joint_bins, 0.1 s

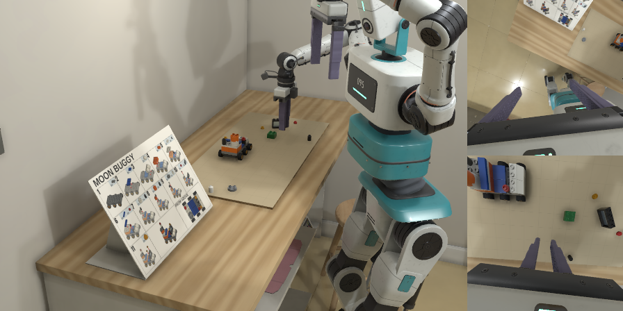R joints 71 115 -88 126 -92 74 -131, 232 -492 99, 0 0 -100, -60 -80 0, 28. L joints 162 29 -118 85 149 -110 50, 330 173 530, 0 0 -100, 0 -100 0, 128. Torso joints 382. Base. Camera 818 1492 923, -17 -89 -42, -98 19 0

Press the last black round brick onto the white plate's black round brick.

129 144 116 130 125 120 126 57 128 129 128 130 128 129 128 255 130 128 128 128
